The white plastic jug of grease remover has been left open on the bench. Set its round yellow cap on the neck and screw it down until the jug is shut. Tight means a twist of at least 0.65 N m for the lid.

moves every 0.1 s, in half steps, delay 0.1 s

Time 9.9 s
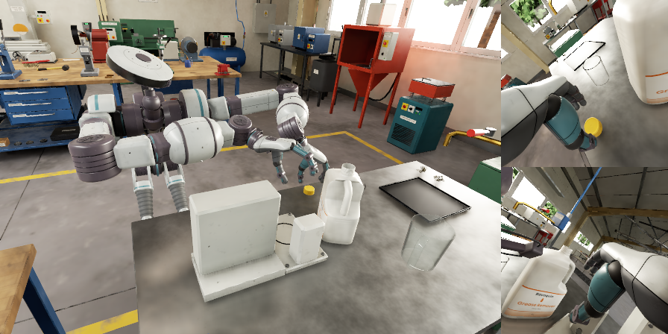C530 R544619447552579467567439458100t521498653i530618655m506619654e396596421 L573657503500600500401500484074t522489654i530394655m506394654e552599614

L500508500t500499500i500501500m500502500
L500516500t500496500i500504500m500505500
L498528502
L498538502t500496500i500504500m500505500
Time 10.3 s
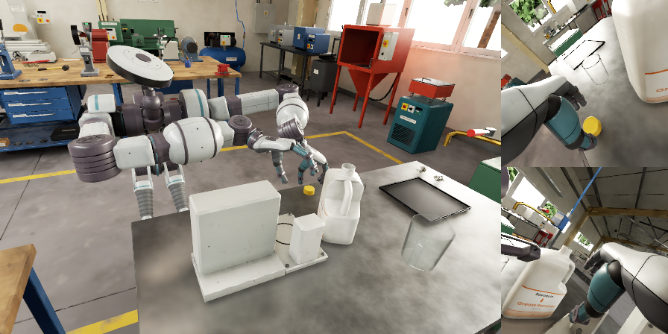C530 R544619447552579467567439458100t521498653i530618655m506619654e396597421 L573659503500600500401500484070t522487654i530396655m506397654e552599614

L498544502t500496500i500505500m500505500
L498544500m500505500
L498534500t500497500i500505500m500505500
L500520500t500497500i500505500m500505500
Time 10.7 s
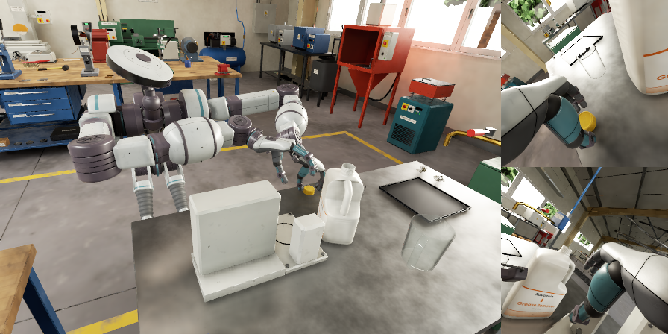C530 R544619447552579467567439458100t521498653i530618655m506619654e396597421 L573668504500600500401500484060t522483654i530402655m506403655e553600614

L500508500t500496500i500505500m500505500
Lt499496500i500506500m500505500
Lt499496500i500506500m500505500
Lt500495500i500506500m500505500
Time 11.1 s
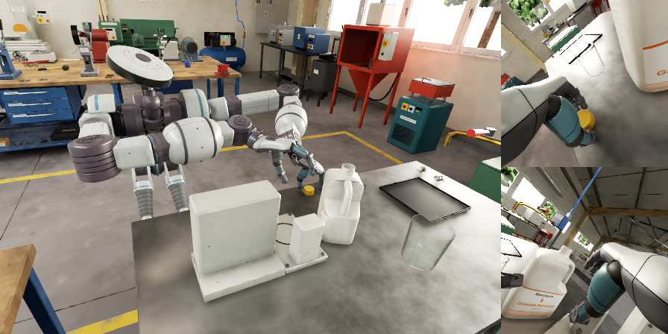C530 R544619447552579467567439458100t521498653i530618655m506619654e396597421 L573670503500600500401500484050t521479654i530408655m506410654e553601614

Lt500495500i500506500m500505500
Lt500495500i500506500m500505500
Lt500500499i500506500m499500500
Lt500497499i500502499m500501499
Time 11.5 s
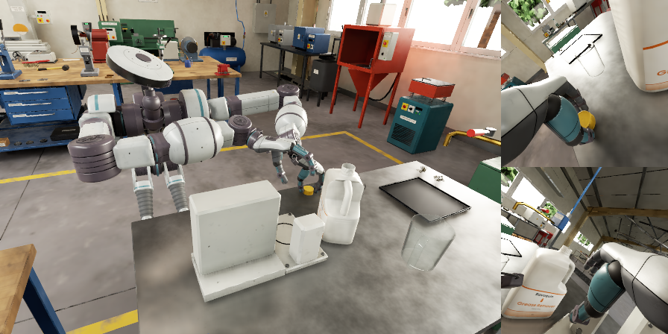C530 R544619447552579467567439458100t521498653i530618655m506619654e396597421 L573670503500600500401500484041t521476654i530415655m506414655e553601614

Lt500492499i500503499m500502499
Lt501489498i500504498
Lt501491499i500504499
Li500505499m500503499
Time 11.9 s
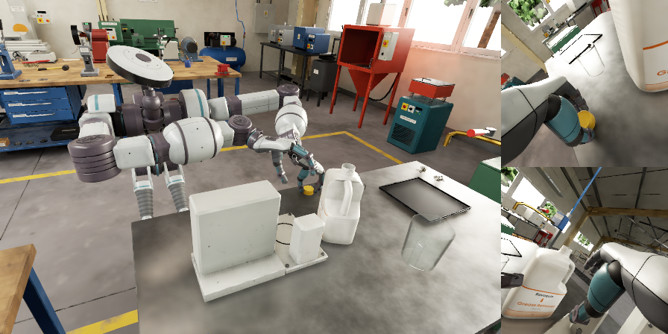C530 R544619447552579467567439458100t521498653i530618655m506619654e396597421 L573670503500600500401500484040t521475653i530415655m506414654e553601614

hold
hold
hold
Le498480498
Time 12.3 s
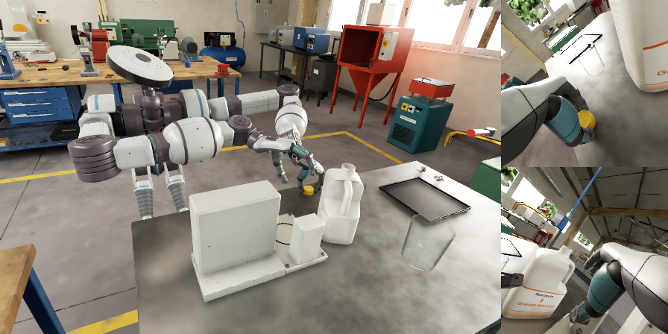C530 R544619447552579467567439458100t521498653i530618655m506619654e396597421 L573670503500600500401500484040t522475653i530415655m506414654e553601614

hold
L500500502e496468498
Le496464496
Le496462494
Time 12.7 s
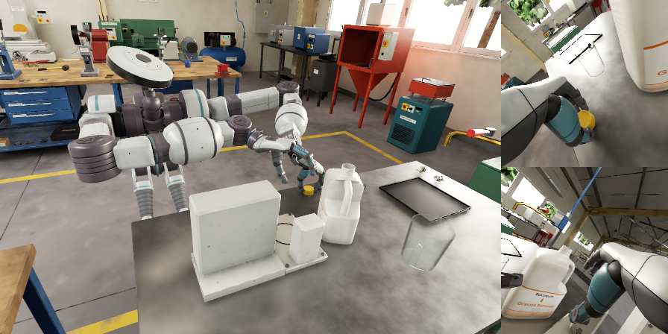C530 R544619447552579467567439458100t521498653i530618655m506619654e396597421 L573670504500600500401500484040t522475653i530415655m506414654e552596613

Le496464494
Le494458492
L500496500e494462492
L500488500e494472496
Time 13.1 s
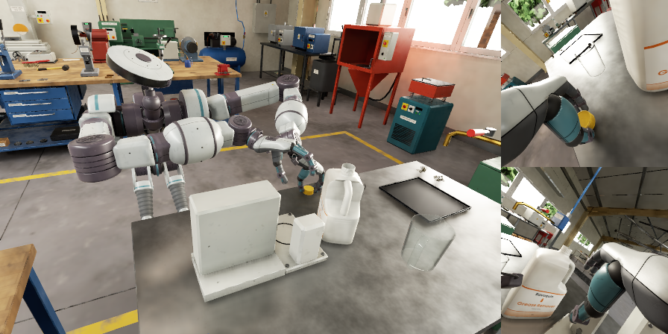C530 R544619447552579467567439458100t521498653i530618655m506619654e396597421 L573670504500600500401500484040t522475653i530415655m506414654e552588612

L500474498500498500500e496482500
L500454496
L502434492500496500500
L505420486500494500500e492464492
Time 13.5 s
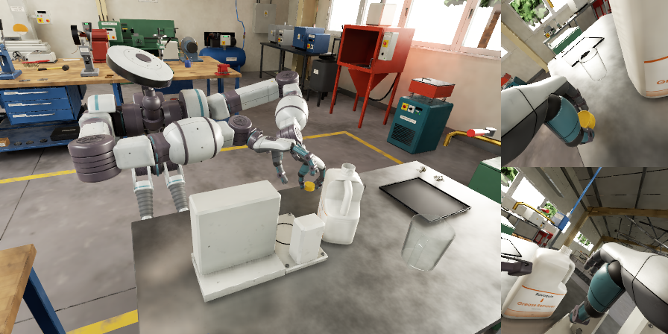C530 R544619447552579467567439458100t521498653i530618655m506619654e396597421 L573662503500600500402500483040t522475653i530415655m506414654e550583611

L507410478500492500500e491448480
L507404470500492500500e489438469
L508402464500492500500e488434463
L508402464500494500500e484432461
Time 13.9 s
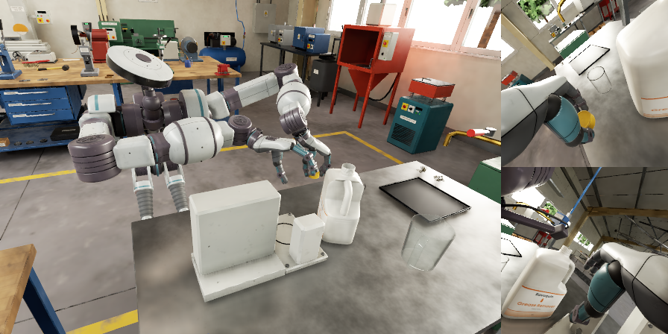C530 R544619447552579467567439458100t521498653i530618655m506619654e396597421 L574643498500600500403500477040t522475653i530415655m506414654e549574607

L510402462500494500500e480430461
L510400462500492500500
L510402460500492500500t500491499
L510404456500492500500
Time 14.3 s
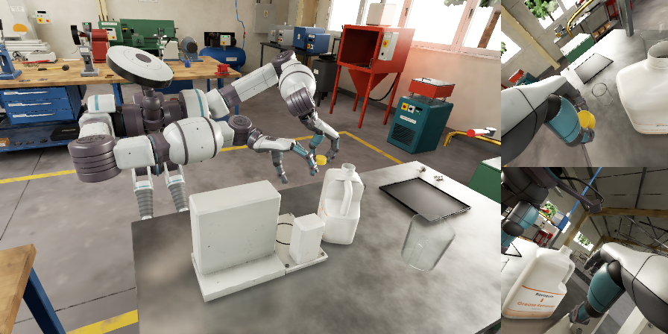C530 R544619447552579467567439458100t521498653i530618655m506619654e396597421 L576622490500600500404500472040t522475653i530415655m506414654e544559599

L512408451500492500500t500492499
L515414443500492500500t501491499i500506499
R500500500 L517424433498492500500t501490498m500504499
L520442421498492498500t501489498i500507498
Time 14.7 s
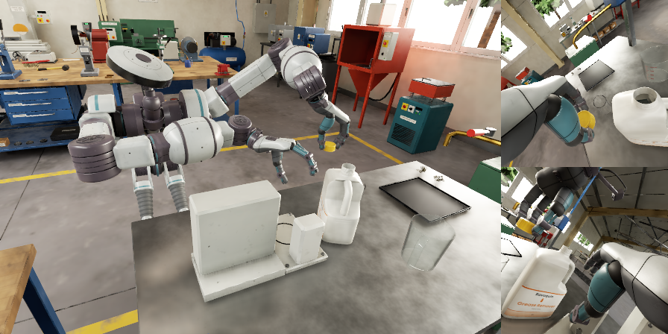C530 R544619448552579467567439458100t521498653i530618655m506619654e396597421 L578603479500600500406500466040t521475653i530415655m506414654e539545586

L523462409500492498500e483470397
L523484401500492498500e489488389
L523502403498492500500
L522512413498494500500
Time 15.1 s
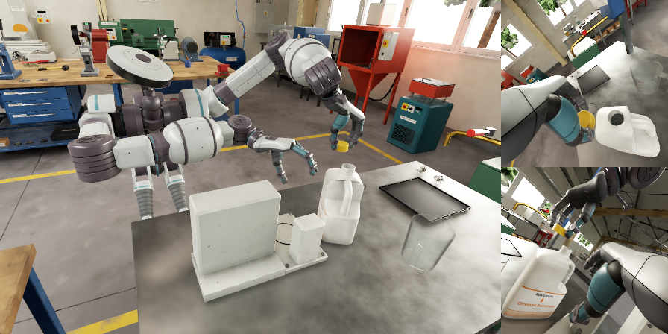C530 R544619448552579467567439458100t521498653i530618655m506619654e396597421 L583596459500600500408500460039t522474653i530415654m505414654e535538564

L517514433498496498500
L510512458
L505508480498498498500
Lt501491499i500506499
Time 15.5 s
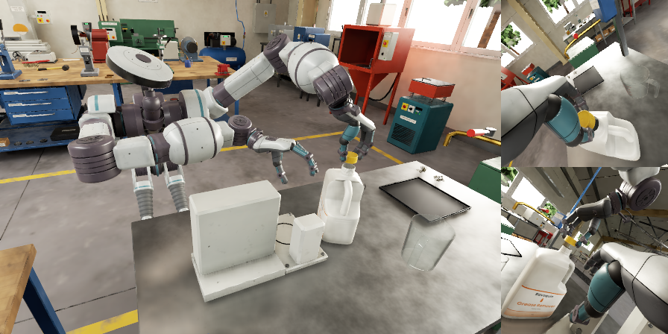C530 R544619447552579467567439458100t521498653i530618655m506619654e396597421 L586598446500600500409500458039t522474653i530415654m505414654e533539547

Lt501493499i500505499m501503499
hold
L500500500t500492499
L500502498m500503499
L502508498
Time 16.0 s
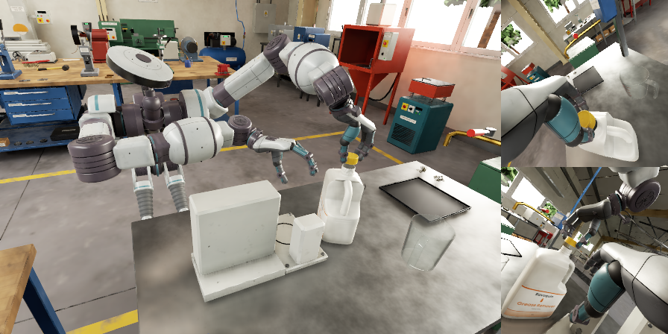C530 R544619447552579467567439458100t521498653i530618655m506619654e396597421 L586599446500600500410500457040t522475653i530415654m506414654e533539546

L502512498
L502516500
L500512500
L500506500
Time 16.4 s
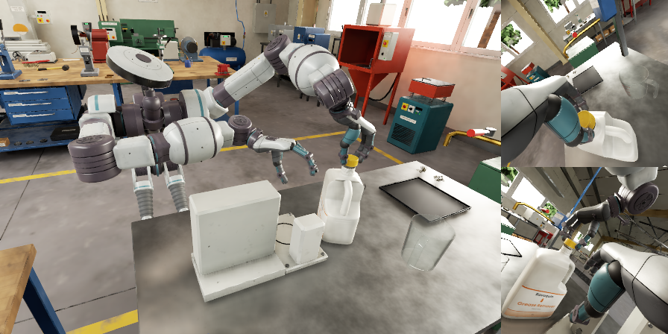C530 R544619447552579467567439458100t521498653i530618655m506619654e396597421 L586601446500600499410500457040t522475653i530415654m506414654e533540546

hold
hold
L498504500
L498508500
L500512500
